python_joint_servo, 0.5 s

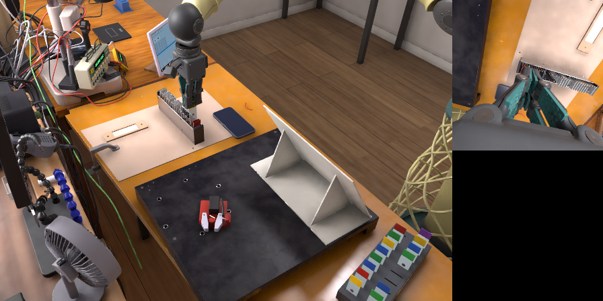R joints 152 66 7 101 -72 -65 17, 634 -625 145, -1 0 -100, -5 -100 0, 0. Torso joints 604. Base. Camera 1157 195 824, -46 -59 -67, -78 62 -1
arm.servo_j([2.656, 1.159, 0.118, 1.760, -1.257, -1.133, 0.294])
arm.gripper.move(0.000)
torso.move(0.604)
base.move(0.000, 0.000, 0.000)

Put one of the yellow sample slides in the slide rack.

arm.servo_j([2.647, 1.163, 0.121, 1.758, -1.263, -1.129, 0.294])
